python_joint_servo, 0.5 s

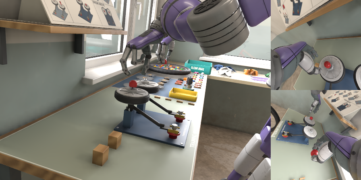R joints 62 66 -72 94 104 -47 -51, 427 -264 217, 0 1 -100, 45 89 1, 19, tips 14 27 124, 24 61 125, 7 61 126, -10 43 56. L joints 53 22 -65 103 13 -112 101, 444 96 217, 0 0 -100, -71 -71 0, 42, tips 15 -18 125, 24 -75 125, 7 -75 125, -10 -40 66. Torso joints 534. Base. Camera 231 756 349, 29 -92 -27, -94 -33 10
right.servo_j([1.080, 1.157, -1.259, 1.637, 1.814, -0.827, -0.891])
right.gripper.move(0.019)
right.move_thumb(0.014, 0.027, 0.124)
right.move_index(0.024, 0.061, 0.125)
right.move_middle(0.007, 0.061, 0.126)
right.move_ring(-0.010, 0.043, 0.056)
left.servo_j([0.923, 0.392, -1.128, 1.802, 0.219, -1.958, 1.760])
left.gripper.move(0.042)
left.move_thumb(0.015, -0.018, 0.125)
left.move_index(0.024, -0.075, 0.125)
left.move_middle(0.007, -0.075, 0.125)
left.move_ring(-0.010, -0.040, 0.066)
torso.move(0.534)
base.move(0.000, 0.000, 0.000)

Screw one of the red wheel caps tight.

right.servo_j([1.168, 0.950, -1.271, 1.507, 1.876, -1.063, -1.155])
right.gripper.move(0.004)
right.move_thumb(0.016, 0.046, 0.119)
right.move_index(0.022, 0.050, 0.122)
right.move_middle(0.006, 0.052, 0.122)
left.servo_j([0.917, 0.254, -1.125, 1.605, 0.161, -1.975, 1.862])
left.move_middle(0.007, -0.076, 0.125)
left.move_ring(-0.010, -0.040, 0.065)
